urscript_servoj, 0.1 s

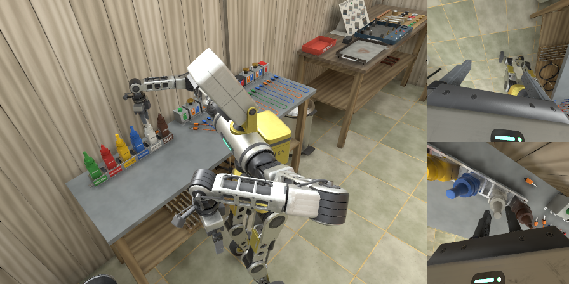R joints 56 89 -48 84 89 -97 23, 354 -568 203, 0 0 -100, -48 -88 0, 32. L joints 3 122 22 119 130 -94 35, 302 317 361, 0 0 -100, 0 -100 0, 110. Torso joints 481. Base. Camera 404 767 1095, -23 -72 -65, -92 37 -9
servoj([0.9738, 1.5619, -0.8465, 1.4648, 1.5524, -1.6984, 0.3968]) # right
rq_move(181) # right
servoj([0.0525, 2.1275, 0.3770, 2.0736, 2.2618, -1.6333, 0.6193]) # left
rq_move(0) # left
set_torso([0.481])
set_base([0.000, 0.000, 0.0000])

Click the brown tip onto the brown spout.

servoj([0.9863, 1.5581, -0.8332, 1.4631, 1.5469, -1.7237, 0.3978]) # right
servoj([0.0531, 2.1257, 0.3757, 2.0746, 2.2606, -1.6328, 0.6195]) # left
set_base([0.000, 0.000, -0.0001])
